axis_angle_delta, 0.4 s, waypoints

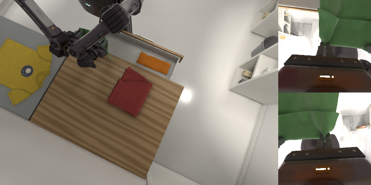R 285 -46 1096, -88 0 -47, 0 -100 0, 8. L 281 120 1096, -88 -1 -47, 1 -100 0, 8. Base. Camera 651 517 2011, -18 -8 -98, -41 91 0

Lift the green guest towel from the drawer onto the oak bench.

right position: 0.2 0.0 -0.1; rotation: -0.20 0.75 0.63 0.1; gripper: 0.5
left position: 0.2 0.0 0.0; rotation: 0.06 0.81 0.59 0.1; gripper: 0.5
base: 0.0 0.0 0.0
